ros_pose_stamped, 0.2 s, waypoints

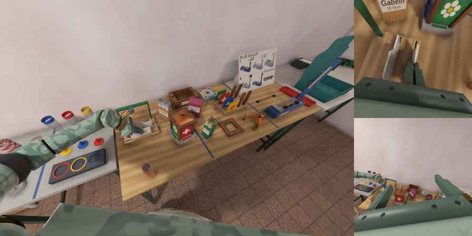R 238 -317 599, 79 61 -7, 58 -70 41, 110. L 494 252 66, 28 -51 -82, -87 -49 1, 3. Base. Head 6 49. Camera 125 8 630, 66 7 -75, 10 -100 0
right_pose: {position: {x: 0.2380, y: -0.3169, z: 0.5994}, orientation: {x: -0.627, y: -0.378, z: -0.676, w: 0.081}}
right_gripper: {position: 0.1100}
left_pose: {position: {x: 0.4941, y: 0.2520, z: 0.0658}, orientation: {x: 0.823, y: -0.480, z: 0.260, w: 0.155}}
left_gripper: {position: 0.0032}
base: {forward: 0.0000, left: 0.0000, turn_left: 0.000}
head: {pan: 0.099, tilt: 0.851}

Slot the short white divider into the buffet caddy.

right_pose: {position: {x: 0.2377, y: -0.3169, z: 0.5994}, orientation: {x: -0.627, y: -0.378, z: -0.676, w: 0.081}}
left_pose: {position: {x: 0.4938, y: 0.2516, z: 0.0957}, orientation: {x: 0.823, y: -0.480, z: 0.260, w: 0.156}}
left_gripper: {position: 0.0004}
base: {forward: 0.0001, left: 0.0001, turn_left: 0.000}
